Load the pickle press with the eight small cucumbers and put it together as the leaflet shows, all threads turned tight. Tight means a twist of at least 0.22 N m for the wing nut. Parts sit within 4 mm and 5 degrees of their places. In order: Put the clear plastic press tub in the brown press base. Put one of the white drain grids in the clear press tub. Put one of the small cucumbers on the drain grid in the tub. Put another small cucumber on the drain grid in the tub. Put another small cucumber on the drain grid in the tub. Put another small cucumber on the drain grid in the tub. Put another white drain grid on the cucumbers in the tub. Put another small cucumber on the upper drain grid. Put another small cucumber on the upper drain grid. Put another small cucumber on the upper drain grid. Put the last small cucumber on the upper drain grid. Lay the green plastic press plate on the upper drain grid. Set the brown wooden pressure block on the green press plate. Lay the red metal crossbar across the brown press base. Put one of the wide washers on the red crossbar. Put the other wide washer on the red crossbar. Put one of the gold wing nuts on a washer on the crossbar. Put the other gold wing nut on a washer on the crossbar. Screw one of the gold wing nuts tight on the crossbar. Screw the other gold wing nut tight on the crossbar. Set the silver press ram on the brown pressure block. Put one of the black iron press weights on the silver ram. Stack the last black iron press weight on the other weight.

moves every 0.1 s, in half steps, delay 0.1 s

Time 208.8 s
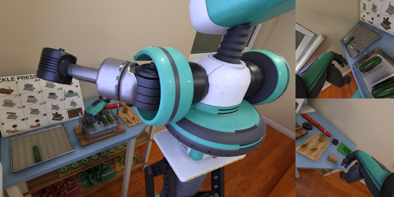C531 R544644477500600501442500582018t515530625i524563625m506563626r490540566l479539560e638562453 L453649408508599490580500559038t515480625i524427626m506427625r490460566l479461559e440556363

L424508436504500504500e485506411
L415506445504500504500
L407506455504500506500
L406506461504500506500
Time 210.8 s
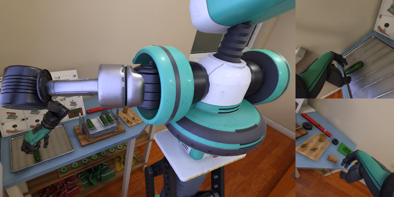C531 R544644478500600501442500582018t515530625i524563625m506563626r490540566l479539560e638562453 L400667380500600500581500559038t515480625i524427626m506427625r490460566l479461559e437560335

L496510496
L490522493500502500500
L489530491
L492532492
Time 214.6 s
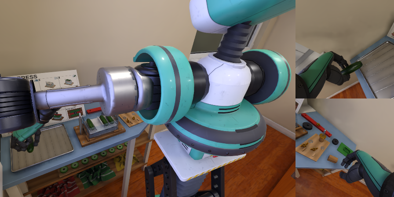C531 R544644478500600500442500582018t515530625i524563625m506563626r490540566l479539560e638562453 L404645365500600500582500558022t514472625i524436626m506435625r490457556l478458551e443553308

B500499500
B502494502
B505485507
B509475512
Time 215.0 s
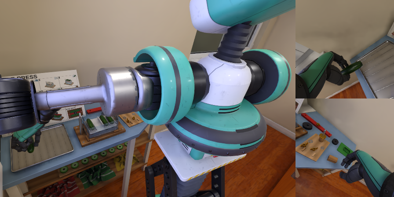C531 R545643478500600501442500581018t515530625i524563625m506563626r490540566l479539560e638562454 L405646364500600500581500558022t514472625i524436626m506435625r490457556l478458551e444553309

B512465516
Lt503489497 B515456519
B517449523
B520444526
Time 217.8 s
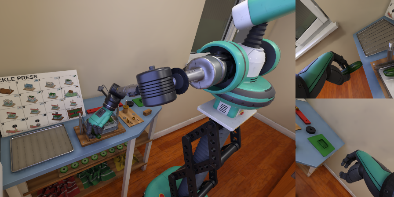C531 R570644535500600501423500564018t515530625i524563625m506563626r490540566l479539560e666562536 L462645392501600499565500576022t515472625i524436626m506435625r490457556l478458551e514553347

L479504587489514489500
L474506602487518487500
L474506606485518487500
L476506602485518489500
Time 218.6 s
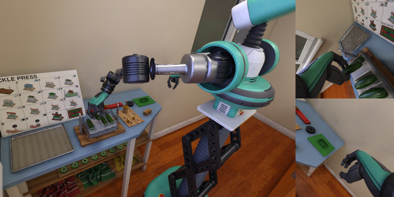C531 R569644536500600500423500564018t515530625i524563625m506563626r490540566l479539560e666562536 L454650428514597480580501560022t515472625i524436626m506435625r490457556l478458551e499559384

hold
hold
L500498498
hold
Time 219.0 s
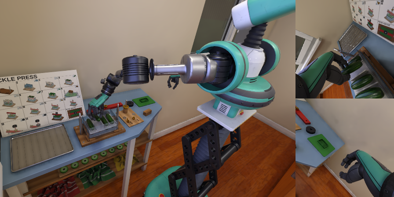C531 R569644535500600501423500564018t515530625i524563625m506563626r490540566l479539560e666562536 L454653428514597480580501560022t515472625i524436626m506435625r490457556l478458551e499561387

hold
L500500500
hold
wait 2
L500510500
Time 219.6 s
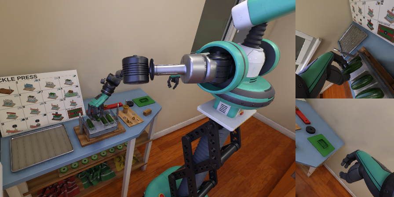C531 R569644535500600501423500564018t515530625i524563625m506563626r490540566l479539560e666562536 L454653428513597480580501560022t515472625i524436626m506435625r490457556l478458551e499561387

L500520500502498500500
L500524500
L500522500
L500514500
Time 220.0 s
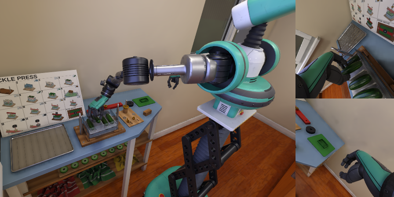C531 R569644536500600501423500564018t515530625i524563625m506563626r490540566l479539560e666562536 L454656429514597481580500560022t515472625i524436626m506435625r490457556l478458551e499562388

Lt501491498i499506499m500503499
Lt500497500i500502500m500501500
Lt500501500i500499500m500499500
Lt500501500m500499500
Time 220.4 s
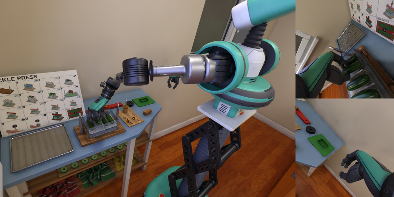C531 R569644535500600501423500564018t515530625i524563625m506563626r490540566l479539560e666562536 L454658429514597481580500560023t515473625i524435626m506435625r490457556l478458551e499563389

Lt500501500i500498500m500498500
Lt500502500i500497500m500497500
Lt500504500i500496500m500496500
Lt500503499i500496499m500498500r500501502l500501502
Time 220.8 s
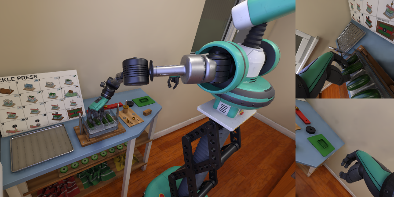C531 R569644535500600501423500564018t515530625i524563625m506563626r490540566l479539560e666562536 L454658429514597481580500560027t515475625i524433626m506432625r490457556l478458551e499563389

Lt500501499i499498499r500502506l500502505
Li499500500m500501500r500501504l500501504
Lt500499500i500501500r500503504
Li500501500r500502504l500500502
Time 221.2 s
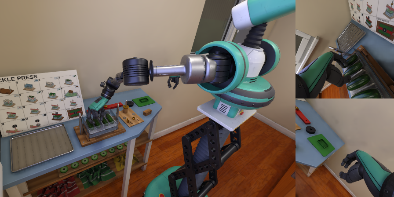C531 R569644535500600501423500564018t515530625i524563625m506563626r490540566l479539560e666562536 L454658429514597481580500560032t515477624i524430626m506430625r490459560l478460555e499563389

hold
hold
R513496509 L502476500r500500502l501500502
R525492521 L502450500
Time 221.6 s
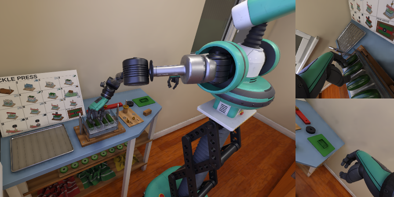C531 R569644535500600501423500564018t515530625i524563625m506563626r490540566l479539560e666562536 L454658429514597481580500560031t515476625i524431626m506431625r490461564l478460557e499563389

R542486534 L502422502r500499501
R554482541 L504404506r500499501l500501501
R559486545 L513396515e501462474
R552496541 L522402527t500502500i500498500m500497500e499464490
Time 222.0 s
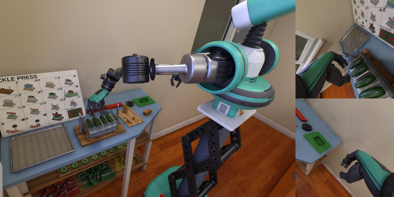C531 R578641542500600501423500564018t515530625i524563625m506563626r490540566l479539560e675559534 L454643429513597481580501560031t515476625i524431626m506431625r490460566l479460559e499558383

R531510526 L528424542500508498500t500507500i500492500m500492500
R513522511 L535450552500518498500t500510500i500490500m500489500
R502520504 L537478554500528498500m500492500
L535492552500534500500
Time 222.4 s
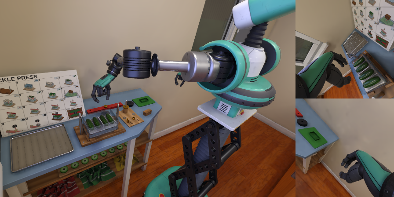C531 R585643548500600501423500564018t515530625i524563625m506563626r490540566l479539560e682558532 L460626437512597481583500555044t515482625i524424626m506424626r490460566l478461559e499552382

L539504556500536500500
L545514562500538500500
L550524571502538500500e496500542
L554532577502538500500
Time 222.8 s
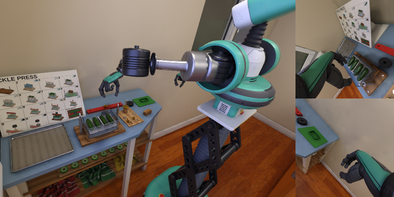C531 R585644548500600501423500564018t515530625i524563625m506563626r490540566l479539560e681558532 L468626449507597478595500531051t515486625i524420626m506420626r490460566l478461559e498553387

L557536581502536500500
L559538581500536500500
L556536579500538500500
L556536579502538500500
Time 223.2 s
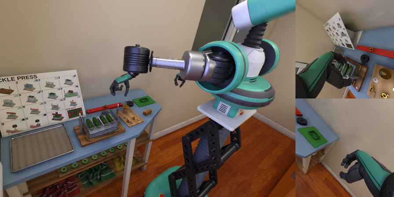C531 R585644548500600501423500564018t515530625i524563625m506563626r490540566l479539560e682558532 L480634467501597477600500504051t515486625i524420626m506420626r490460566l478461559e498555399

L556538579502538500500e511514557
L556536579502538500500e516512563
L556536579502536500500e520518563
L556538579502538498500e521522557
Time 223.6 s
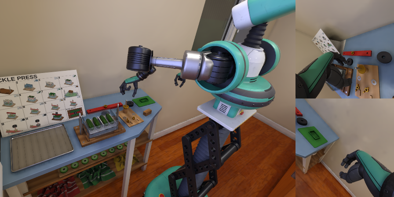C531 R585644548500600501423500564018t515530625i524563625m506563626r490540566l479539560e681558532 L492642484494597478597500475051t515486625i524420626m506420626r490460566l478461559e501558412

L556538579502538498500e525524559
L556536579502538500500e529522558
L556534579502536500500e533522558
L556536579502536500500e537526556
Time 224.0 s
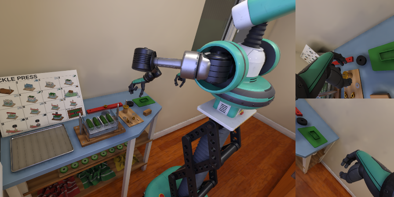C531 R585644548500600501423500564018t515530625i524563625m506563626r490540566l479539560e681558532 L505650501489598481586499449051t515486625i524420626m506420626r490460566l478461559e506563425

L556536579502538500500e539526552
L554536577502538500500e543524552
L548534567502534500500
L539534556502530500500
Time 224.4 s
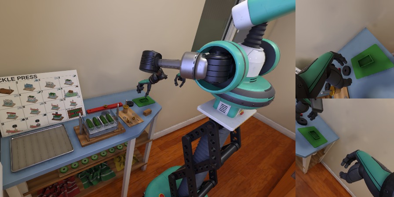C531 R585644548500600501423500564018t515530625i524563625m506563626r490540566l479539560e681558532 L517658518485598485569499428051t515486625i524420626m506420626r490460566l478461559e515568437

L524538535502518500500
L509538516
L500524504
hold
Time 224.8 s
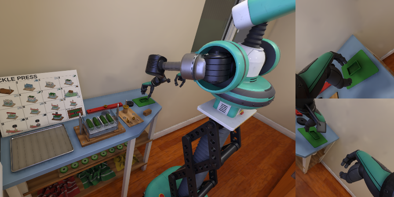C531 R585644548500600501423500564018t515530625i524563625m506563626r490540566l479539560e681558532 L523667527483598487558500419051t515486625i524420626m506420626r490460566l478461559e523575443

hold
hold
hold
L496510508
L495522514500502500500
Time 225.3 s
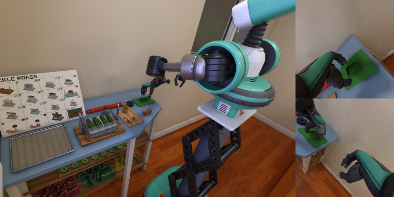C531 R585644548500600501423500564018t515530625i524563625m506563626r490540566l479539560e681558532 L523667527483598488558500419051t515486625i524420626m506420626r490460566l478461559e523575442

L497532514
L497534510
L498532506
L498524502
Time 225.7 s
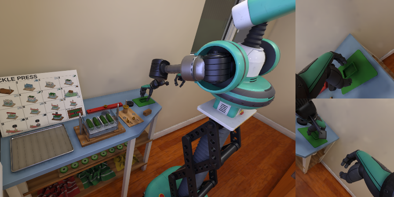C531 R585644548500600501423500564018t515530625i524563625m506563626r490540566l479539560e681558532 L522674530483598488557500418051t515486625i524420626m506420626r490460566l478461559e529580445

L500512500
hold
hold
L500500500t500496500i500503500m500503500
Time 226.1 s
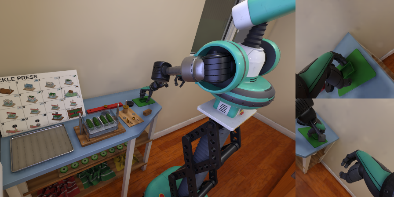C531 R585644548500600501423500564018t515530625i524563625m506563626r490540566l479539560e681558532 L522677530483598488557500418051t515486625i524420626m506420626r490460566l478461559e530582445

Lt500494500i500505500m500505500
Lt500494500i500505500m500505500
Lt500495500i500506500m500505500
Lt500496500i500506500m500505500
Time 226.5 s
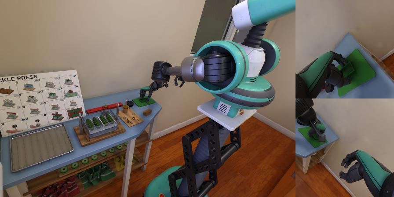C531 R585644548500600501423500564018t515530625i524563625m506563626r490540566l479539560e681558532 L522677530483598488557500418041t515481625i524425626m506425625r490460566l478461559e530582445

Lt500496500i500506500m500505500
Lt500500499i500501500m500505500
Lt500498499i500502499m500501499
Lt501489498i499506499m500504499r500500499l501500499
Lt502480496i499509498m500507497r500500497l501500497
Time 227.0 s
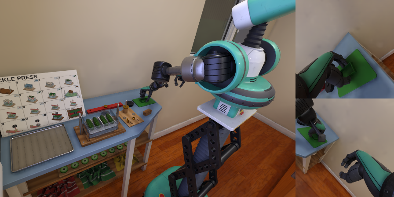C531 R585644548500600501423500564018t515530625i524563625m506563626r490540566l479539560e681558532 L522677530483598488557500418036t515480624i524429626m506429626r490460566l478461559e530582445

Lt502476494i499512497m500510497
Lr500500497l501500497
Lr500500497l501499497
Lm499510497r500500497
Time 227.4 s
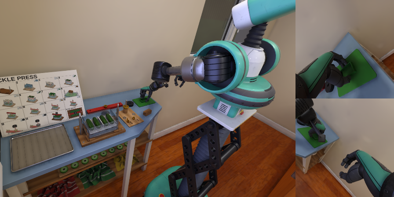C531 R585644548500600501423500564018t515530625i524563625m506563626r490540566l479539560e681558532 L522677530483598488557500418033t515478624i524430625m507430625r490460563l479461556e530582445

Lr500500497l500500498
L500496500r500500497l500500498
L500476498e484480501
L498452496e468464496
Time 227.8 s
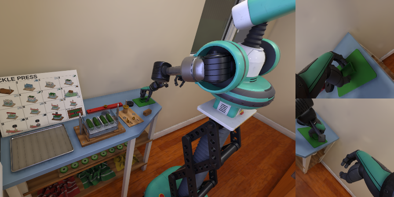C531 R585644548500600501423500564018t515530625i524563625m506563626r490540566l479539560e681558532 L522677530483598488557500418033t515478624i524430625m506430625r490460559l479460553e530582445

L489432489i498512497r500499498l500499499e453452483
L483420475e442446471
L470420456e433442454
L459428438r499499499l500499499e430446438
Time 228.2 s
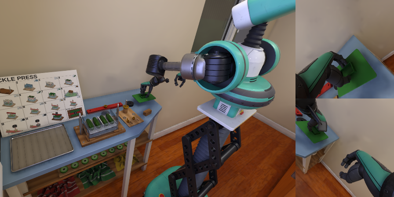C531 R585644548500600501423500564018t515530625i524563625m506563626r490540566l479539560e681558532 L520664527483598488557500418033t515478624i524430625m506430625r491459557l479460552e521572442

L448440427e434452426
L443450419e441458419
L441456415r500498499e449460413
L441456415e457462408
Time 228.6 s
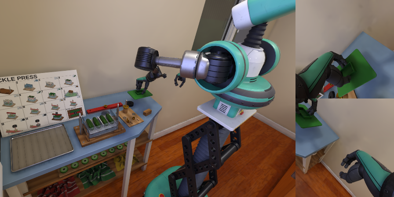C531 R585644548500600501423500564018t515530625i524563625m506563626r490540566l479539560e681558532 L508650510483598488557500418033t515478624i524430625m506430625r490459556l478459551e504560422

L441456415e465462404
L443458413e473464401
L443458415
L441458415
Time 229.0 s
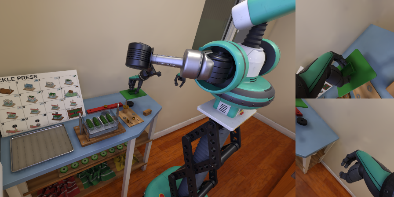C531 R585644548500600501423500564018t515530625i524563625m506563626r490540566l479539560e682558532 L497641494483598488557500418033t515478624i524430625m506430625r490457556l478459551e499554406

L441454415
L443456415e506480397
L443458415e513482401
L443458417
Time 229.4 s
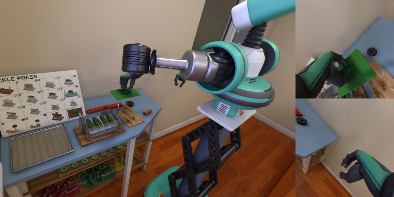C531 R585644548500600501423500564018t515530625i524563625m506563626r490540566l479539560e682559532 L485632476483598488557500418033t515478624i524430625m506430625r490457556l478459551e498550384

L443460415
L443458417
L443466413
L441478413
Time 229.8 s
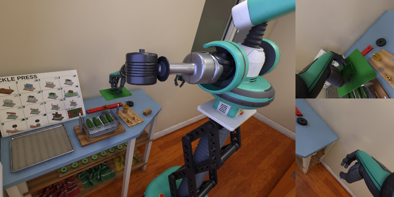C531 R585644548500600501423500564018t515530625i524563625m506563626r490540566l479539560e681558532 L472623458483598488558500418033t515478624i524430625m506430625r490457556l478459551e504549363

L443504417
L450530427498502500500
L461558444
L474576463
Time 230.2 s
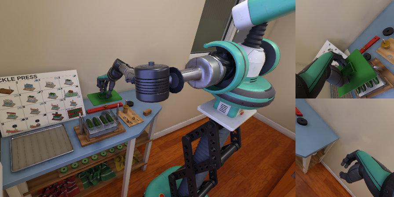C531 R585644548500600501423500564018t515530625i524563625m506563626r490540566l479539560e681558532 L459625439483598488557500418033t515478624i524430625m506430625r490457556l478459551e512553350

L487586481
L493586490
L498572496
L500552500
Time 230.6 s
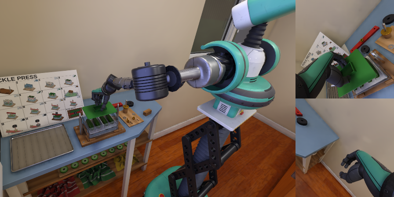C531 R585644548500600501423500564018t515530625i524563625m506563626r490540566l479539560e681558532 L456641435483598488557499418033t515478624i524430625m506430625r490457556l478459551e510553353

L502526500
L502508500
hold
hold
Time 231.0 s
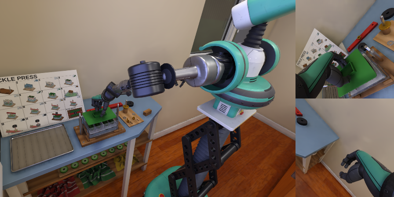C531 R585644548500600501423500564018t515530625i524563625m506563626r490540566l479539560e681558532 L457649435483598488557500418033t515478624i524430625m506430625r490457556l478459551e508554357

L500498500
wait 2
L502500498500498500500
L506502498
L508502498500496500500
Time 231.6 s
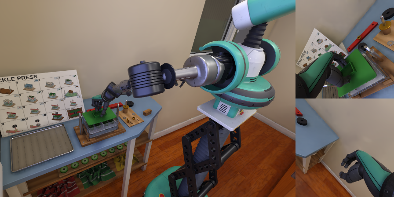C531 R585644548500600501423500564018t515530625i524563625m506563626r490540566l479539560e681558532 L457649435483598488558500418033t515478624i524430625m506430625r490457556l478459551e508554357

L508504498
L504504498
L502506498498500500500
L500508500
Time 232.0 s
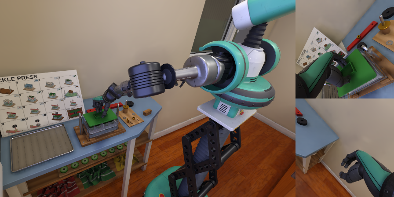C531 R585644548500600501423500564018t515530625i524563625m506563626r490540566l479539560e681558532 L458650435483598487559499419033t515478624i524430625m506430625r490457556l478459551e508554356

L500510500
L500510500
L500510500
L500510500
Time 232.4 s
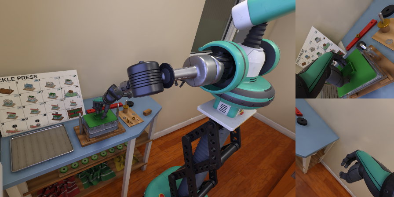C531 R585644548500600501423500564018t515530625i524563625m506563626r490540566l479539560e681558532 L458653435483598487559499419033t515478624i524430625m506430625r490457556l478459551e507554358

L500510500
L500510500
L500508500
hold
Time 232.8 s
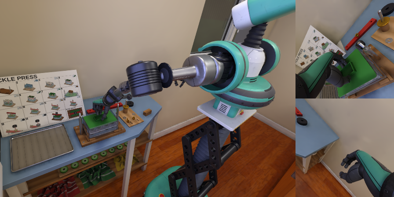C531 R585644548500600501423500564018t515530625i524563625m506563626r490540566l479539560e681558532 L458655435483598487559499419033t515478624i524430625m506430625r490457556l478459551e506555359

hold
hold
hold
hold
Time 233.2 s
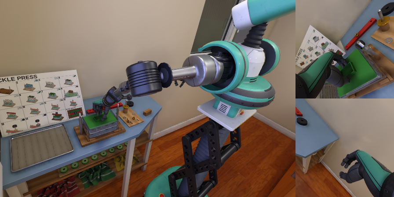C531 R585644548500600501423500564018t515530625i524563625m506563626r490540566l479539560e681558532 L458655435483598487559499419033t515478624i524430625m506430625r490457556l478459551e506555360

hold
hold
hold
hold
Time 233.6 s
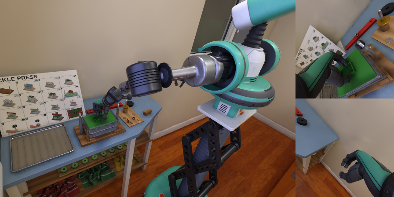C531 R585644548500600501423500564018t515530625i524563625m506563626r490540566l479539560e681558532 L458655435483598487559499419033t515478624i524430625m506430625r490457556l478459551e506555360

hold
hold
hold
hold
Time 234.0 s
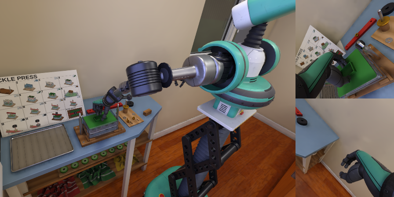C531 R585644548500600501423500564018t515530625i524563625m506563626r490540566l479539560e681558532 L458655435483598487559499419033t515478624i524430625m506430625r490457556l478459551e506555360

hold
hold
hold
hold
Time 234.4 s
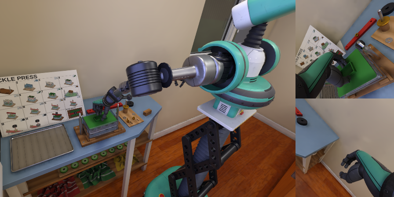C531 R585644548500600501423500564018t515530625i524563625m506563626r490540566l479539560e681558532 L458655435483598487559499419033t515478624i524430625m506430625r490457556l478459551e506555360

hold
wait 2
Lt501485497i499508498m500507498
Lt500497500i500502500m500502500
Lt500501500i500499500m500499500
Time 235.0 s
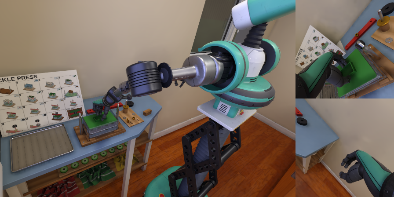C531 R585644548500600501423500564018t515530625i524563625m506563626r490540566l479539560e681558532 L458655435483598487559499419033t515478624i524430625m506430625r490457556l478459551e506555360

Lt500501500i500498500m500498500
L502500500t500501500i500498500m500498500
Lt500502500i500498500m500497500
Lt500505500i500495500m500495500r500501502l500501501
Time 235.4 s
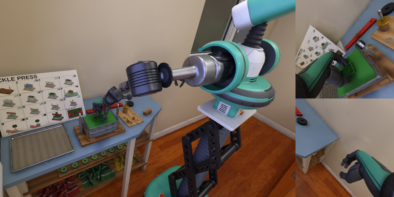C531 R585644548500600501423500564018t515530625i524563625m506563626r490540566l479539560e681558532 L458655435483598487559499419037t515480625i524428626m507428626r490457556l478459551e506555360

Lt500503500r500503503l500502505
Lr500502506l500501504
Lr500501504l500501503
L500492500l501501504
